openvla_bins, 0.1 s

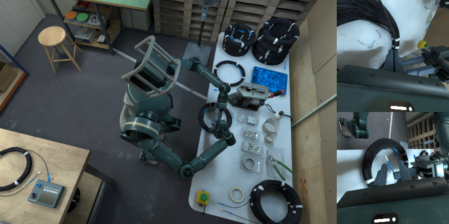R 296 66 1315, -21 -41 89, 10 -91 -40, 30. L 343 50 1360, -10 97 24, -14 22 -96, 2. Base. Camera 2053, 0 -44 -90

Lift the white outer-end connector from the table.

128 127 128 128 127 128 69 128 128 128 127 128 128 1 128 128 128
